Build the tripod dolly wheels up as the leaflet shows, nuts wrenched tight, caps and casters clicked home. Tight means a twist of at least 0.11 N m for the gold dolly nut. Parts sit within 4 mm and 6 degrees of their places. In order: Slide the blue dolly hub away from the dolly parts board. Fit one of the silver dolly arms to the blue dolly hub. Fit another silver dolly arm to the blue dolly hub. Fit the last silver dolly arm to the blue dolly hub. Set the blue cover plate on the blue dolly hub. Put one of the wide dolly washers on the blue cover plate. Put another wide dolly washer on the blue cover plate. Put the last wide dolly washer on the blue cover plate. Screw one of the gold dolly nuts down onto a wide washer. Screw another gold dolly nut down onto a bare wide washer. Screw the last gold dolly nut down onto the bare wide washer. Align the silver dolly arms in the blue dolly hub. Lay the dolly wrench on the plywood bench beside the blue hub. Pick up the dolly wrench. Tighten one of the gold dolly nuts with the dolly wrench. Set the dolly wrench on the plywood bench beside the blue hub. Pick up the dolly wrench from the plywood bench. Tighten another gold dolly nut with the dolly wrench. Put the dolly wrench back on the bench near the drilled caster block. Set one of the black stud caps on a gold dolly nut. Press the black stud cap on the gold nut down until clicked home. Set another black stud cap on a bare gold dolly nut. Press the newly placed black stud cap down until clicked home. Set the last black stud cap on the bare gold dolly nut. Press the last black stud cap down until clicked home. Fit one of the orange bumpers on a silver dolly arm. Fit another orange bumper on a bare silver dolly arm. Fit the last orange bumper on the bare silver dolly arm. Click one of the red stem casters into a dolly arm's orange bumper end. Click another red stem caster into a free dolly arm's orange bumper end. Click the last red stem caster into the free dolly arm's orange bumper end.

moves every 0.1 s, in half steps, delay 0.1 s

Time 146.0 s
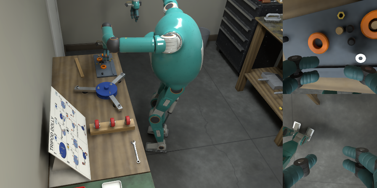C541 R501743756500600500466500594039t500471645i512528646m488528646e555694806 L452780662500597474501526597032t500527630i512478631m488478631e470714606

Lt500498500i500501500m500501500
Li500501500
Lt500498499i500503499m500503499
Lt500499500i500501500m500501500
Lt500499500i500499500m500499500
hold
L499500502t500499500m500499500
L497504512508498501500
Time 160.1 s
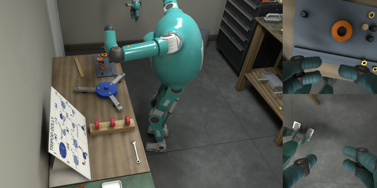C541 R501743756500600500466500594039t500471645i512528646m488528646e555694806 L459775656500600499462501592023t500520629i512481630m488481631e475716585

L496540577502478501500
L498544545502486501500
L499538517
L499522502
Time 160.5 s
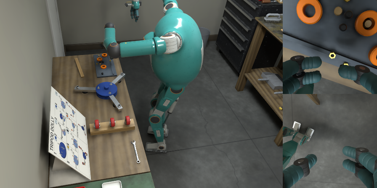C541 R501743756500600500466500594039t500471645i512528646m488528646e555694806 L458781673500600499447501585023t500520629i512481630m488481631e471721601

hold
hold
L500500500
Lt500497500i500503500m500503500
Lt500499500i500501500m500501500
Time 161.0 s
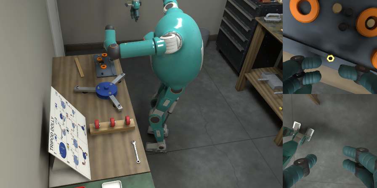C541 R501743756500600500466500594039t500471645i512528646m488528646e555694806 L458784673500600500447500585020t500519629i512482630m488482631e472722601

Lt500497500i500503500m500503500
Lt500499500i500501500m500501500
Lt500498500i500502500m500502500
Lt500499499
Lt500501500i500500501m500500501
Lt500500501m500501500
Lt500500501m500501500
Lt500499500m500500499
Li500501500
L500502500
L500506500
L500510500m500500501
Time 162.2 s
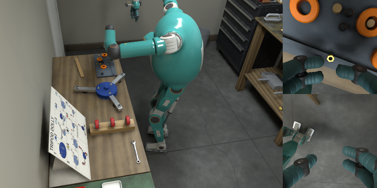C541 R501743756500600500466500594039t500471645i512528646m488528646e555694806 L458784673500600500447500585016t500517630i512484631m488484630e472722601

L500512500
L500512500
L500512500
L501512498
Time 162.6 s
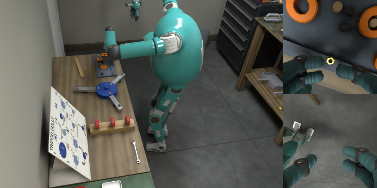C541 R501743756500600500466500594039t500471645i512528646m488528646e555694806 L458787673500600500447500585016t500517630i512484631m488484631e472724601

L501512498
L500512500
L499510502
L500510500
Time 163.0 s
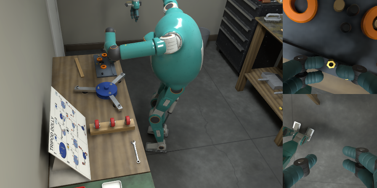C541 R501743756500600500466500594039t500471645i512528646m488528646e555694806 L458790673500600500447500585016t500517630i512484631m488484631e472725601

L500510500
L500500500
Li500499500
Lt500501501
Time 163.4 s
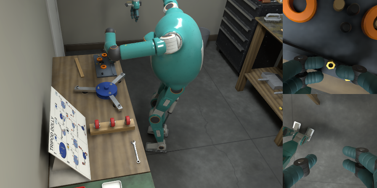C541 R501743756500600500466500594039t500471645i512528646m488528646e555694806 L458790673500600500447500585016t500517629i512485631m488484631e472726601

Li500499500
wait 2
L498500499t500495500i500505500m500505499
hold
Li500505500m500505500
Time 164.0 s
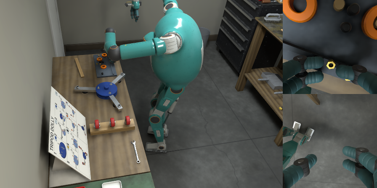C541 R501743756500600500466500594039t500471645i512528646m488528646e555694806 L458790673500600500447500585015t500516630i512484630m488485631e472725601

Lt500497500i500505500m500505500
Lt500497500i500505500m500505500
Lt500502500i500500501m500505500
Li500500499m500505500
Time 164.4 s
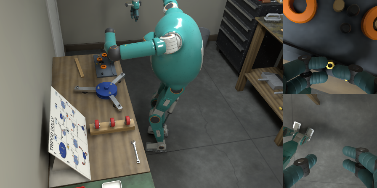C541 R501743756500600500466500594039t500471645i512528646m488528646e555694806 L458790673500600500447500585005t500512630i512489631m488491631e472725601

Lt500498498i500502498m500500499
Lt500495498i500504498m500500499
Lm500500499
L500502500
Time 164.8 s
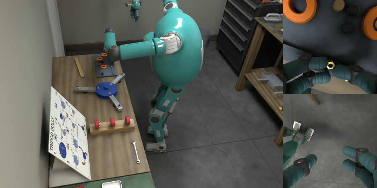C541 R501743756500600500466500594039t500471645i512528646m488528646e555694806 L458790673500600500447500585004t500512629i512490630m488494630e472725601

Lt500497498
hold
hold
hold
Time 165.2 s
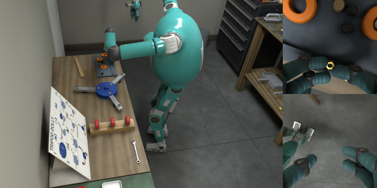C541 R501743756500600500466500594039t500471645i512528646m488528646e555694806 L458790673500600500447500585003t500512629i512489631m488494630e472725601

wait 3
L500494500
L500484500
L498474499
L501472498
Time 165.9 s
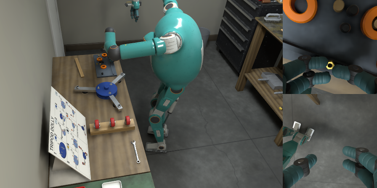C541 R501743756500600500466500594039t500471645i512528646m488528646e555694806 L458788673500600500447500585003t500512629i512489631m488494630e472725601

L501482498
hold
hold
hold
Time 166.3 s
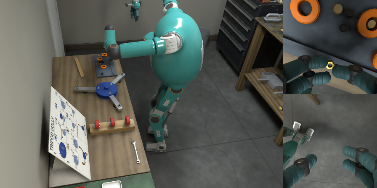C541 R501743756500600500466500594039t500471645i512528646m488528646e555694806 L458784673500600500447500585003t500512629i512489631m488494630e472723600

L501482498
L501462492500494500500
L502450466500474500500
L503452434499454497500
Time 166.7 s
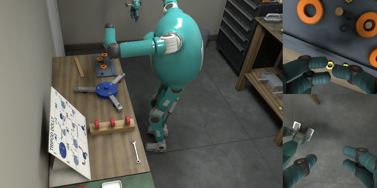C541 R501743756500600500466500594039t500471645i512528646m488528646e555694806 L458779671500600500444500583003t500512629i512489631m488494630e471720600

L506470408499438497500
L508490394499428497500t500497499i500505498
L508500388499422497500
L507500387498420499500
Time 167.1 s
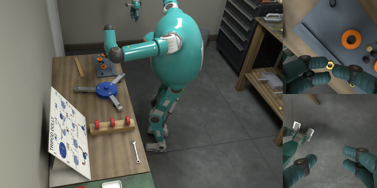C541 R500743756500600500466500594039t500471645i512528646m488528646e555694806 L459774651501600500412501548003t500512629i512489631m488494630e475717582

L508500390498422499500
L508502388499422497500
L506502389497422497500
L505502391496424498500
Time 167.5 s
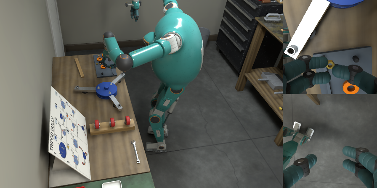C541 R501743756500600500466500594039t500471645i512528646m488528646e555694806 L461774627502600500400502491003t500512630i512489631m488494630e487714561

L506508398498428499500
L507516407496434498500
L505526439496458498500
L502530470498478499500
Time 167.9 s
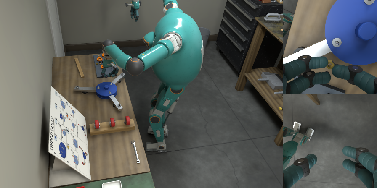C541 R501743756500600500466500594039t500471645i512528646m488528646e555694806 L463776606503600500418502443003t500512630i512489631m488494630e502710546

L500520491500492500500
hold
hold
hold
L502506496
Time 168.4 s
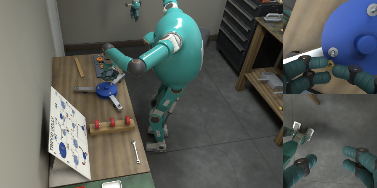C541 R501743756500600500466500594039t500471645i512528646m488528646e555694806 L463779604503600500421502439003t500512630i512489631m488494630e504710544

L501510492499500502500
L503512488498500504500
L504510491
L502506495
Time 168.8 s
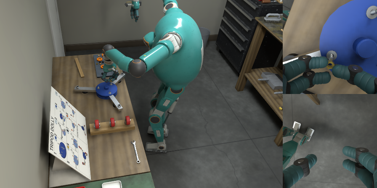C541 R501743756500600500466500594039t500471645i512528646m488528646e555694806 L463781602502600499421501439003t500512630i512489631m488494630e505710544

hold
hold
hold
L500502500
L497506501
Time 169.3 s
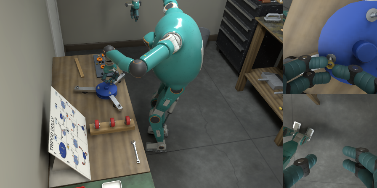C541 R501743756500600500466500594039t500471645i512528646m488528646e555694806 L464782602501600499421500439003t500512630i512489631m488494630e506710543

L497510501
L497510501i500506497e497496501
L500510500
L500510500
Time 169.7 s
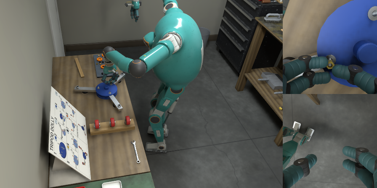C541 R501743756500600500466500594039t500471645i512528646m488528646e555694806 L463784602501600499421501439003t500512630i512489631m488494630e505711544

L500510500
L500500500
hold
hold
